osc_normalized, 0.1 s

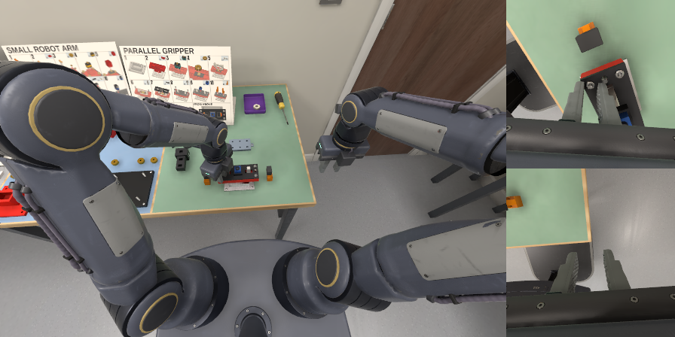R 337 -248 172, 0 0 -100, 0 -100 0, 32. L 385 77 77, 0 0 -100, 89 -46 0, 16. Base. Head -4 58. Camera 41 -6 671, 53 -4 -85, -7 -100 0

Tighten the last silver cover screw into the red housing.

[0.000, 0.000, 0.000, 0.000, 0.000, 0.000, 0.42, 0.001, -0.002, 0.003, 0.000, 0.002, -0.004, 0.89, 0.000, 0.000, 0.000, 0.000, 0.000]
